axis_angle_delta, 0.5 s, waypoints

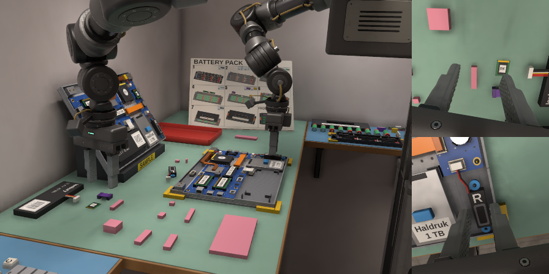R 272 -192 862, 0 0 -100, 5 -100 0, 25. L 556 293 898, 0 0 -100, 98 -20 0, 50. Base. Camera 95 987 1222, 30 -91 -27, -95 -32 3

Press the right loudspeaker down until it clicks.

right position: 0.0 0.0 0.0; rotation: -0.37 0.91 -0.20 0.6; gripper: 0.6
left position: 0.0 0.0 0.0
base: 0.0 0.0 0.0
